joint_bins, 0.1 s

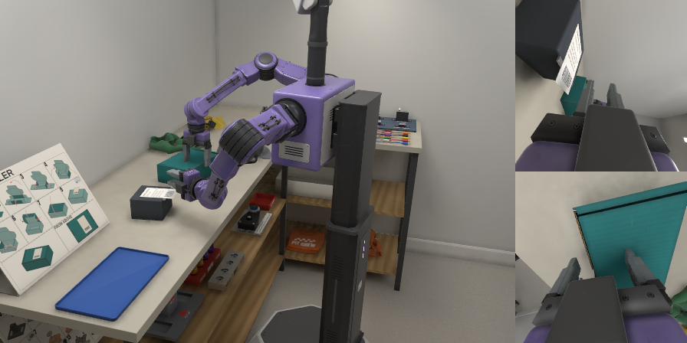R joints 109 1 55 77 -41 -73 -8, 515 31 84, 2 0 -100, 100 3 2, 85. L joints 45 106 80 136 106 -55 -101, 412 325 138, 95 -29 -3, 4 1 100, 27. Torso joints 789. Base. Camera -544 1547 768, 43 -82 -37, -88 -47 1

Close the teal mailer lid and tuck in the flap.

128 128 128 128 128 128 128 229 132 101 116 128 173 76 121 73 128 128 128 128
